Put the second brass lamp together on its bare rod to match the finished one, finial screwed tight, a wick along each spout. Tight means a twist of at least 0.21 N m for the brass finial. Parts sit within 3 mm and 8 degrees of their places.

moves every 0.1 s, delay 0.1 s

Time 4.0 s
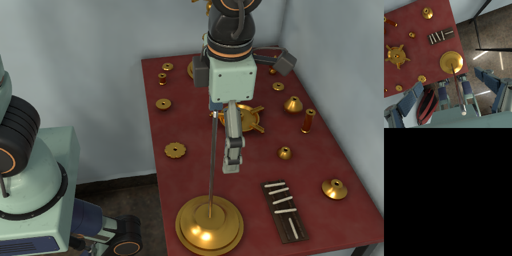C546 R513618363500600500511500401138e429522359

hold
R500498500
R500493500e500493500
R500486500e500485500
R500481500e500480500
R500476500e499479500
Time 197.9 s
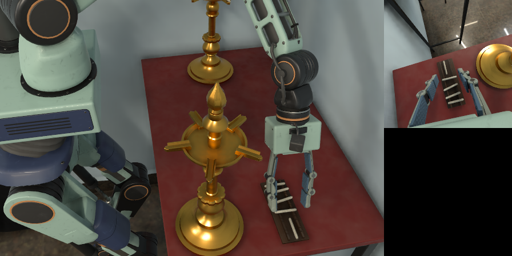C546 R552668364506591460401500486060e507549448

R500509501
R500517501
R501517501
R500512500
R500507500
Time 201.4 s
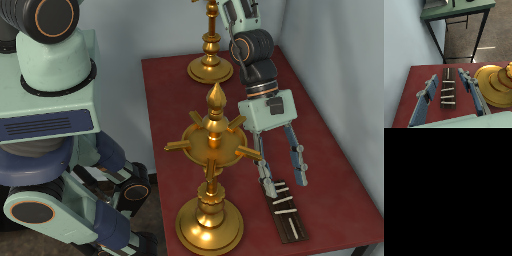C546 R549655366517582446404501471060e495545461

R504512497523518507500
R507519495522511505500
R508524494519503503500e530498451
R507522495513500501500e521507468
R504518498507498500500e512509483
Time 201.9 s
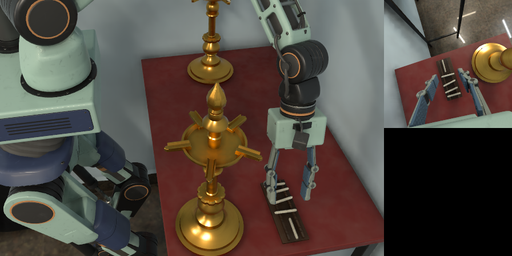C546 R552665364502597476401499488060e510546440

R502512500503498500500
R501506499
hold
hold
hold
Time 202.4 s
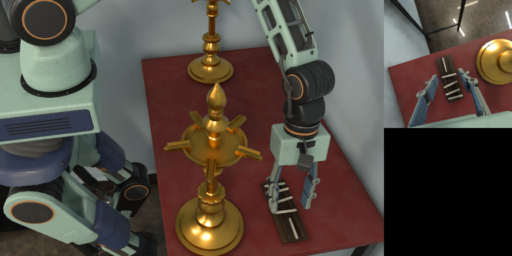C546 R552668364503598479401500486060e512548437

R500508500
R499516500
R499516499
R500512500
R500506501
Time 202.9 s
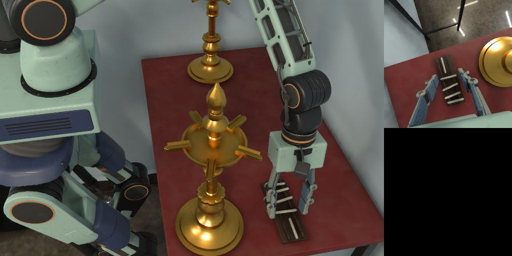C546 R552675363503598479401500487060e513552436

hold
R501500500
hold
R500500500500500500484
hold
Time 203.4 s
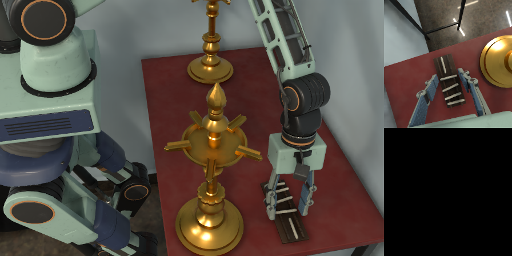C546 R552675364503598479401500486055e514552436

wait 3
R500500500500500500494
hold
hold
R500495499
R500492499
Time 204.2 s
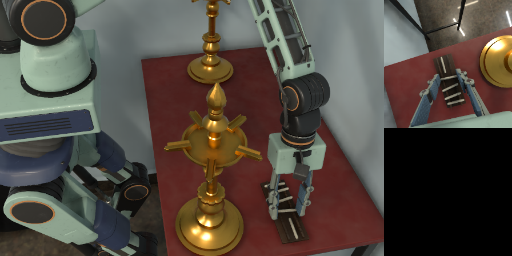C546 R552674363503598479401500486049e513552436

R500498500
R500506500500500500515
R500507500500500500511
hold
hold
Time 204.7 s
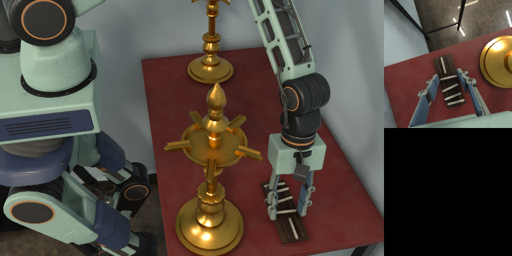C546 R552675363503598479401500486060e514552436

hold
hold
R498481503498505500500
R495462506495511499500
R492453510491516500500
R490451511488519501500
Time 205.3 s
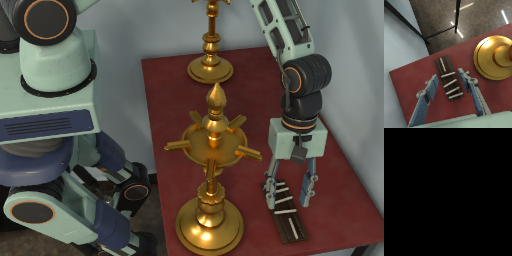C546 R550662366500596472400500501060e507549447

R489450513487521502500
R488451514489524502460e479510531
R490459515494529502460e491498510
R491469515500532501460e502493495
R492482517504533498468e506494490
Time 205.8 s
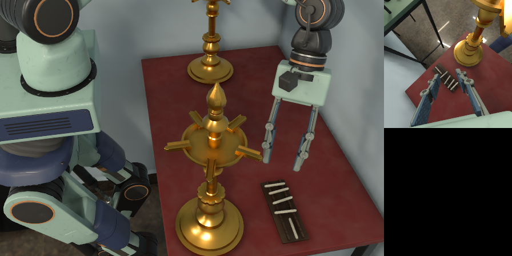C546 R545637374480592465415501552027e499549459

R493494521507533496500
R494506525508532494500
R497515521507531493500
R502527505507529491500
R509536486507524489500
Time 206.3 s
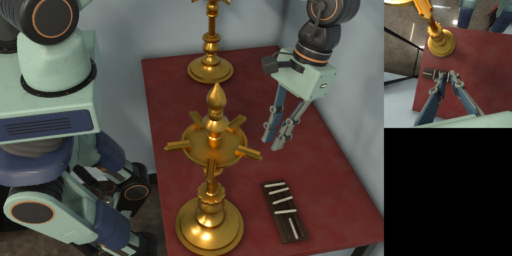C546 R543643383479597488452501588015e503550454

R514539472506520489500
R516536466504516489500
R515535465503513490500
R513533468502512491500
R510528476501510493500
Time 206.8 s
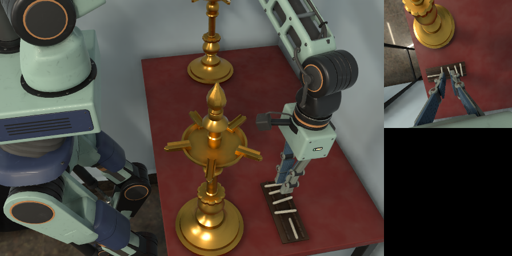C546 R551663366495600500481499598015e515558436

R506519486500506495500e507517492
R503510494499503497500e503514500
Re500505502
R501500500500500499500
R499500500
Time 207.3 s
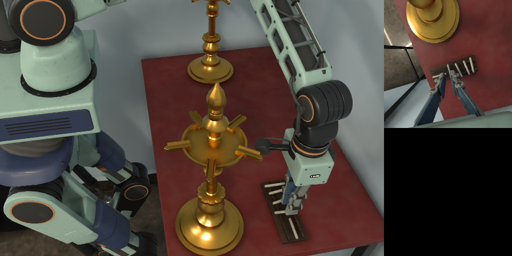C546 R552669363500600500488500599015e517562434

hold
R500502500
R501510503
R501518506
R501518505
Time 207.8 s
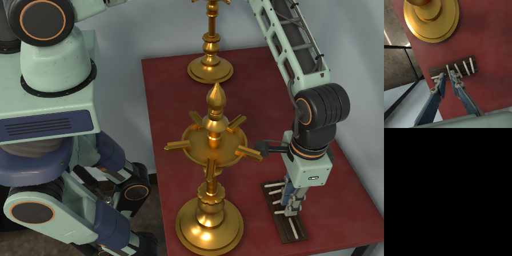C546 R552673364500600500488500599015e517565434

R501513501e501513502
R500507500e501507500
Re500503501
hold
hold
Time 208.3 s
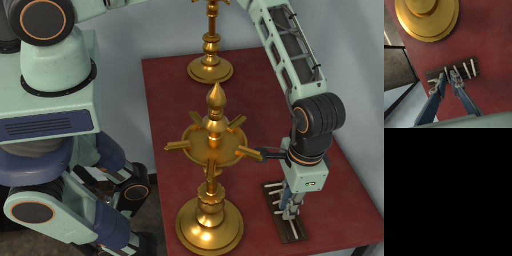C546 R553676364500600500488500599015e518568435

hold
hold
R500500500500500500484
hold
hold
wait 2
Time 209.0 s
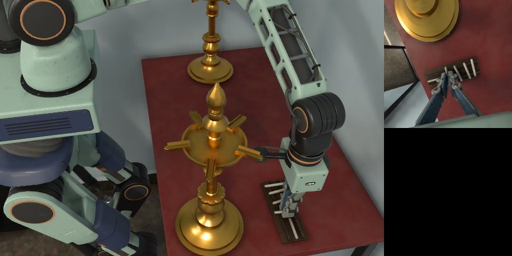C546 R553676364500600500488500599005e518568435

hold
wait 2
R501496500
R500491501500499500500
R497479505500494501500e495475503
R494466509500488501500e491462505
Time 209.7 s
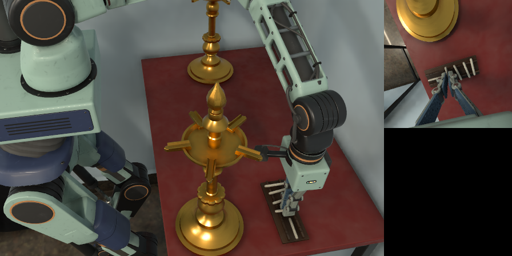C546 R552672365500600500484500599004e517563435

R492455513499485502500e486462512
R490452515499483503500e483467517
R489450515499482503500
R488450513500482503500
R488451511500482503500e480476515
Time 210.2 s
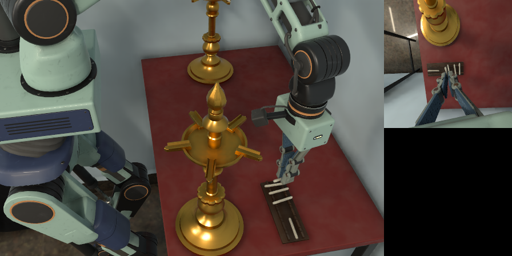C546 R547646373497600498453501589004e507543444

R488451508499481503500e479478515
R487453503498482503500
R486452498499481502500
R486455490499481502500
R486457481499482502500
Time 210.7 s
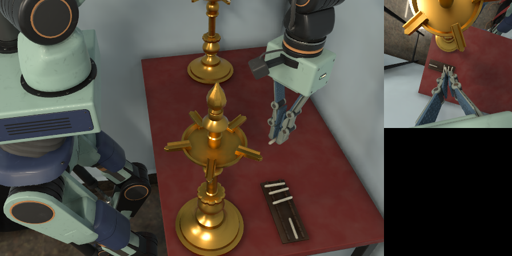C546 R541622374496600495428501569004e495529448

R485461472499483502500
R483465464498483502500
R482472458497483502500
R480477454496483502500
R476484455494484503500
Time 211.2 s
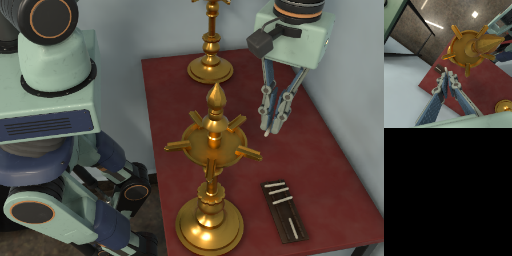C546 R531603356496599489409500542004e492517437

R471491461493484503500
R464497470495485501500
R458503480500488500500
R465506495507494499500
R477507507513498499500
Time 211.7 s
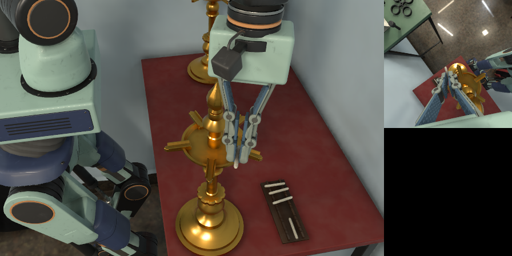C546 R511601340499599487401501516004e484506428

R489507509511499499500
R495507507507498499500
R497505505504499500500
R498504502502499500500
hold
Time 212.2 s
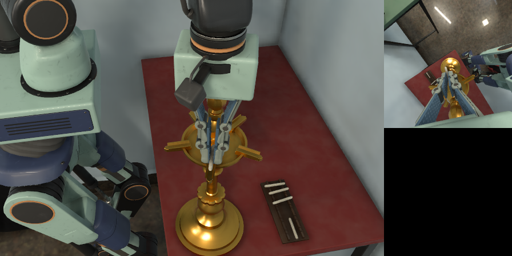C546 R508604343500600499401500514004e482503422

R500501501501500500500
hold
R500500500
hold
R500506500
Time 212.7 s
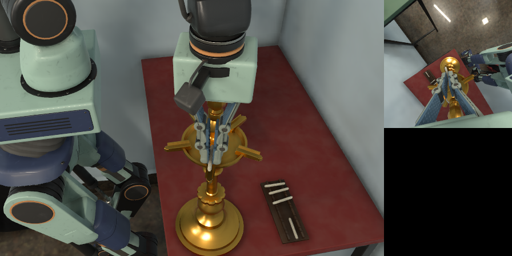C546 R508604343500600500401500514004e482503421

R500511501
R500511501
R500508500500500500514
R500504500500500500507
R500501500
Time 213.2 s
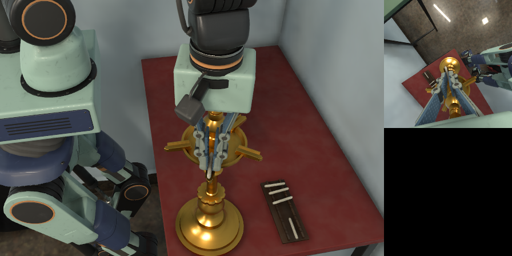C546 R508609343500600500401500514015e484504420

hold
hold
hold
R503482494496502500503e499502510
R508465489492504501500
R521460492485506503500
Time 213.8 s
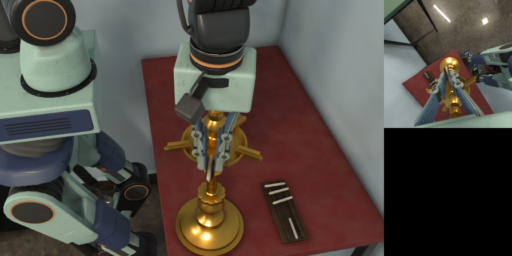C546 R509601341499600494401500517016e483505424

R533467499481509504500
R543484512484515504500
R544504522491521503500
R538521530498524501500
R530529535502524499500
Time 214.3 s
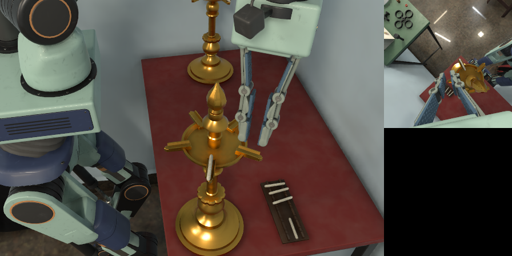C546 R529597349487596476411500546016e495523442

R522533539502523498500
R517537541502522498500
R514539538502520498500
R513541532503517498500
R513547526503516497500
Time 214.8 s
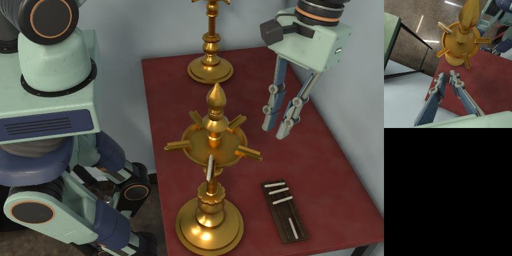C546 R539617369482597485436500577016e501538449

R513550519503514495500e510526505
R514551511504512494500
R515552503504510493500
R515552498504509493500
R514553494504508492500e516513481
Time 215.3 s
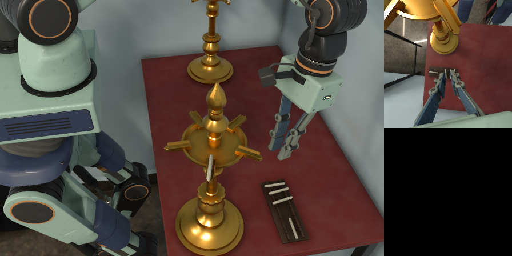C546 R547645374489599495455500589016e508552447

R514551492503507492500e515508478
R512547491503506492500e514511480
R509537493502505494500e511513485
R505525495501504496500
R503512498
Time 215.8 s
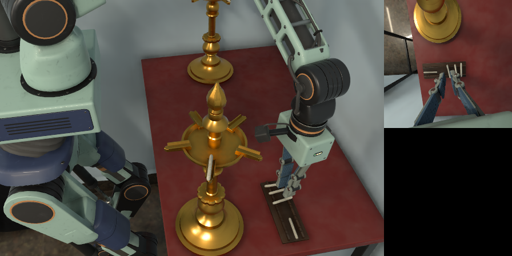C546 R552668370499600500466499594016e515558438

hold
hold
hold
hold
R500500500500500500497
hold
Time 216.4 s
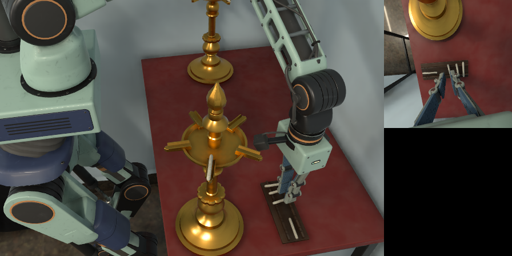C546 R552669370500600500466500594016e515558438

R500502500
R498510502
R497517504
R498515503
R500509502
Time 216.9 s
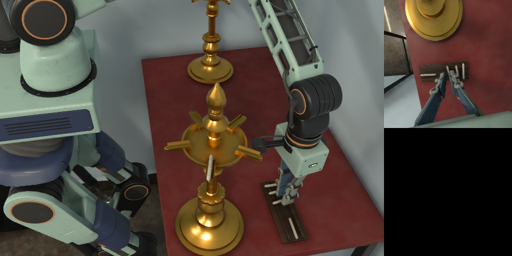C546 R552674371500600500466500594013e515561438

R500506500
R500506500
hold
R500503500500501500500
hold
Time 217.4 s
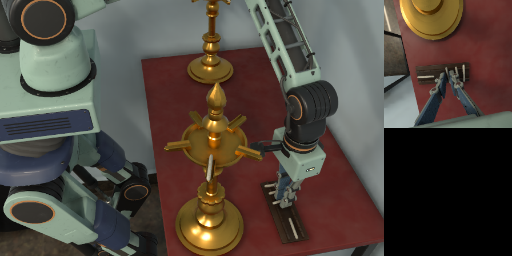C546 R552676371500600500466500594013e515562438

hold
R499503501500500501487
hold
hold
hold
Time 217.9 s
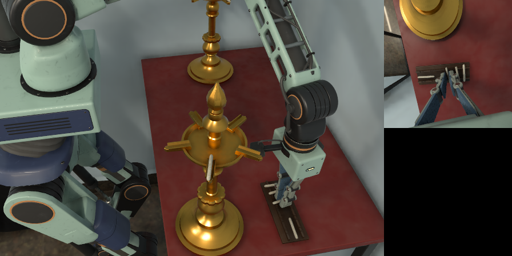C546 R552676371500600500467501594005e515562438

hold
hold
hold
hold
R499499501
R499494502500499501500
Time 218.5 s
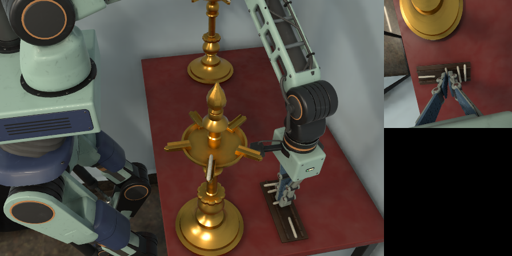C546 R551676371500600500467500594005e515562438

R497482506500493501500
R495470510500486501500
R492461517499481502500
R488455521498478503500
R486452523498476504500
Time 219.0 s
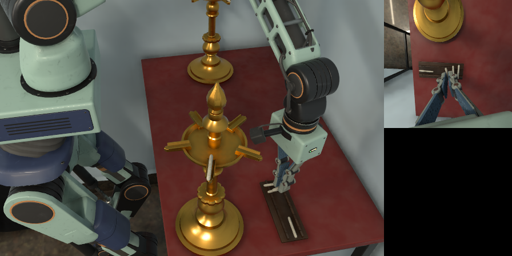C546 R548659378498600498443501582005e508550447

R484452522498476504500
R483453521498476503500
R481453519498476502500
R476453514499475502500
R472454508500475502500
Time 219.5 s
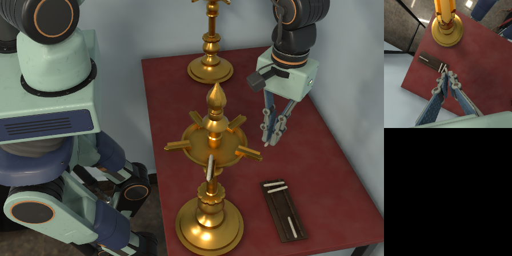C546 R540636388497600493415501552005e489531457

R468457500502475501500
R465460493503474500500
R463461488503472501500
R462463486503470501500
R462466481503469501500
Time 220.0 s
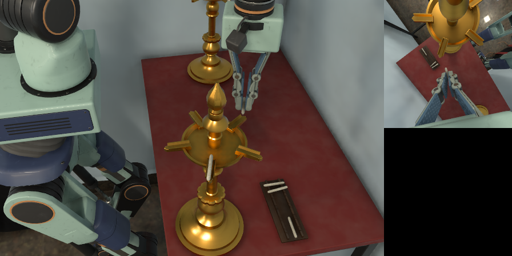C546 R522613386501600496400501505005e468508451

R462471475502470502500
R467482471501474502500
R473493471501480502500
R483500479500487502500e496491482
R492504490499492501500e500497493
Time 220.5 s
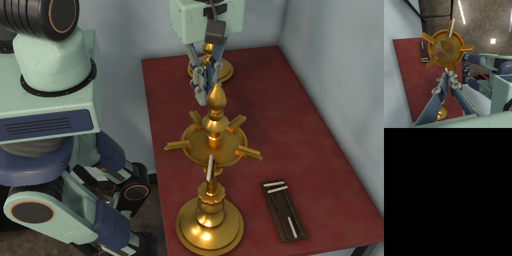C546 R503603372501600501409501458005e456496435

R498504496499495500500e501499497
R499503497e500499497
R499501498500499500500e500499498
hold
hold
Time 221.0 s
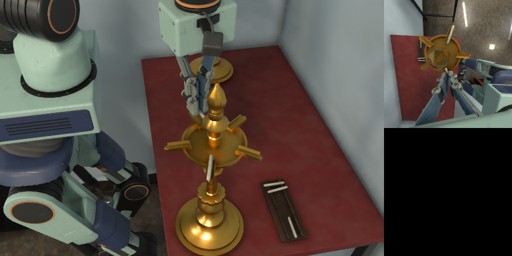C546 R503604371500600500412500453005e456495434

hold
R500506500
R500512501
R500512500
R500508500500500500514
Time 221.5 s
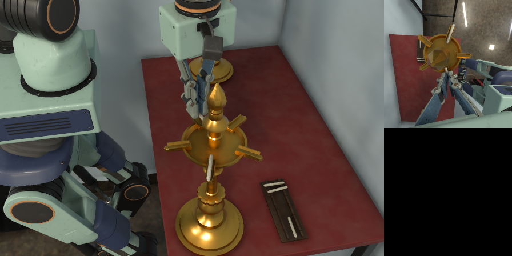C546 R503608371500600500412500453005e457495432

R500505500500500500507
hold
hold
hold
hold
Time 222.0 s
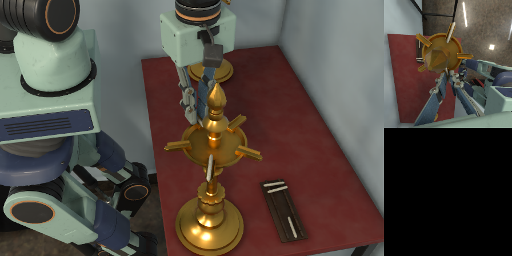C546 R503609371500600500412500453013e458495432

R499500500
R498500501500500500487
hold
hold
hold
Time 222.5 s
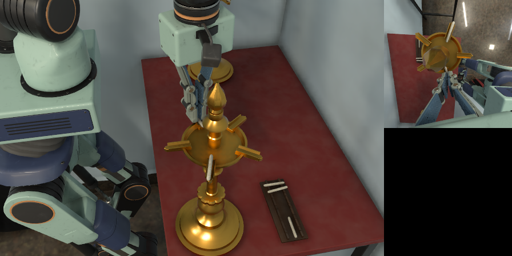C546 R502609371500600500412500453000e457495432

hold
R500497500
R500495500500500500513
R500496500
hold
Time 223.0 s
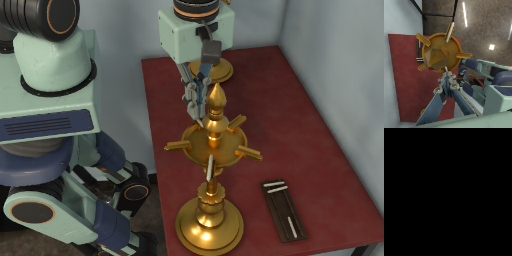C546 R502607371500600500412500453006e456495433

hold
hold
hold
Re495497494
Re487491483
Re481488474
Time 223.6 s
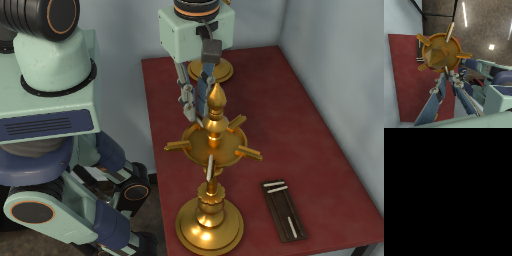C546 R502607371500600500412500453013e454493429

Re480488471
Re482490472
Re484492473
Re486494476
Re488496480
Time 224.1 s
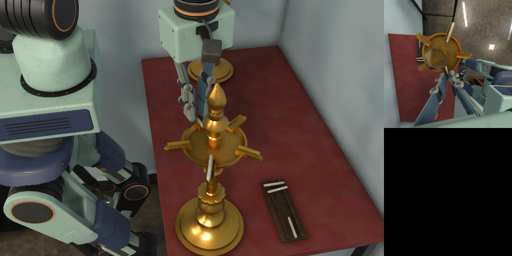C546 R502607371500600500412500453013e444488415

hold
hold
R502498501
R509489508503503502500
R517480516506505503500
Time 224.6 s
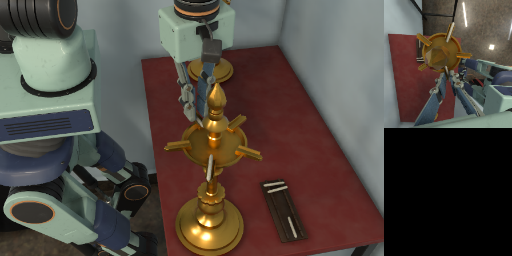C546 R503607372500600500412500453013e443487411

R522484516506506503500
R523494512506505503500e495503422
R525498509506505502500e502510420
R526501510506505502500
R535504514507507502500
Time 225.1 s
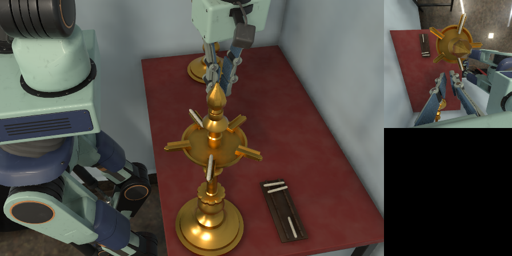C546 R515601379495599512407500463013e443490379

R544509516509509503540
R548517515506508502540
R545524514501506500540e544525477
R534534510494503497540e536517493
R523544503489500495500e531511506
